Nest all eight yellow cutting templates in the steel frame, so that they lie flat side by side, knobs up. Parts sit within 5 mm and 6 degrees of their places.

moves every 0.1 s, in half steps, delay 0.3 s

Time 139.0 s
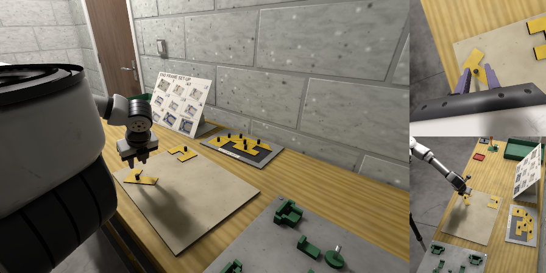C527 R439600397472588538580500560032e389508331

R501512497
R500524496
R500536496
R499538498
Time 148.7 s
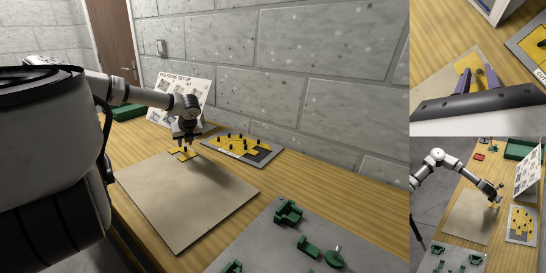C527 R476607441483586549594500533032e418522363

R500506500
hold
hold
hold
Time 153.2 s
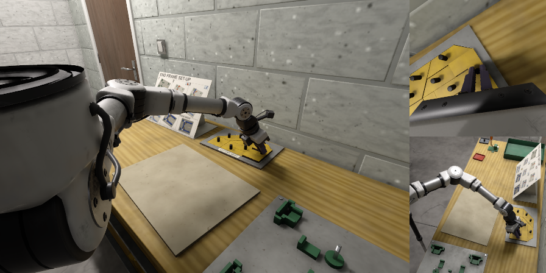C527 R554610431546586523546500411012e451537374

R500506500
R500504500
hold
hold
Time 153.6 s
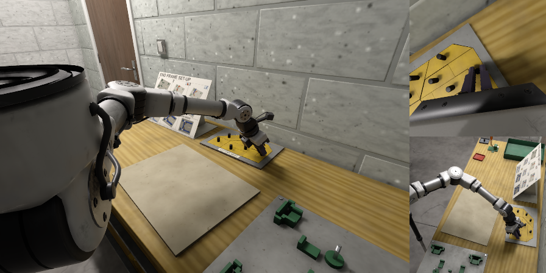C527 R554612431546585524546500411012e451538374

R500502500500500500521
hold
hold
hold
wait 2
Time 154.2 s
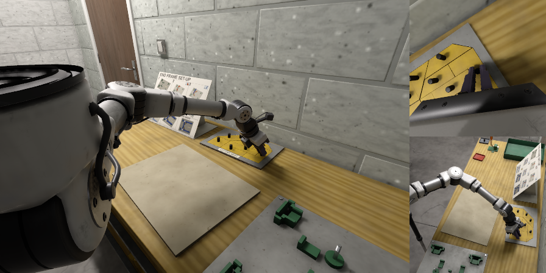C527 R554612431547585524546500411012e451538374

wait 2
R500480500
R500454500
R497422499
R495404499
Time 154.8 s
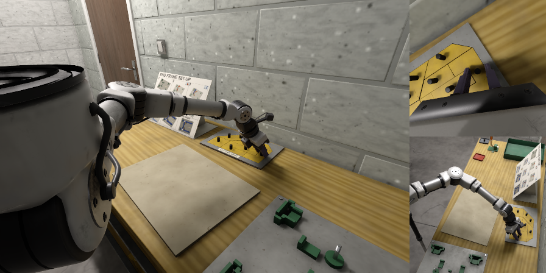C527 R554613431547585524546500411032e451538374

R487392494
R478396490
R465414484
R457440479
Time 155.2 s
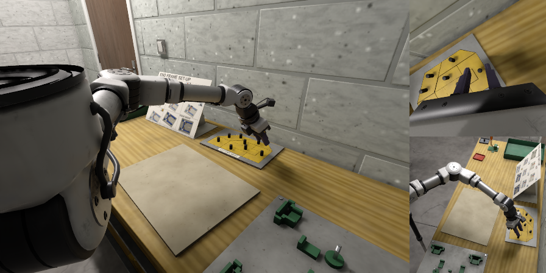C527 R553597430547585524546500411032e449531374

R457468479
R467486483
R481496491
hold
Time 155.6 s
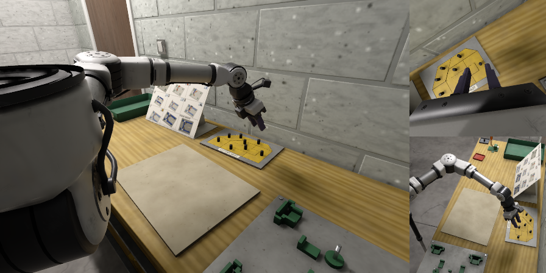C527 R547582427546585524546500411032e441521372

hold
hold
hold
hold
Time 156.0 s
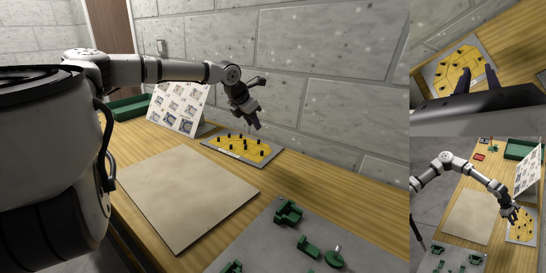C527 R542580425547585524545500411032e436519370

hold
hold
hold
hold
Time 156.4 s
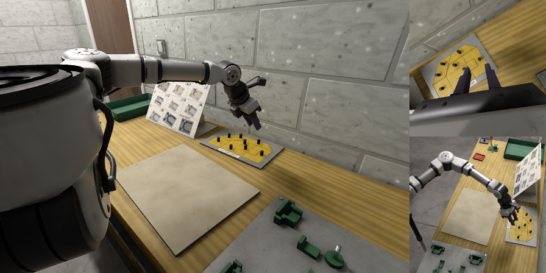C527 R543580425547585524545500411032e436520370

hold
hold
hold
hold
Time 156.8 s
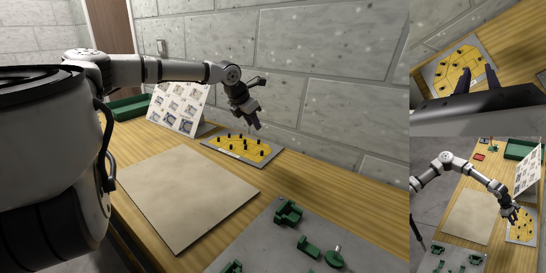C527 R543580425547585524545500411032e436520370

done
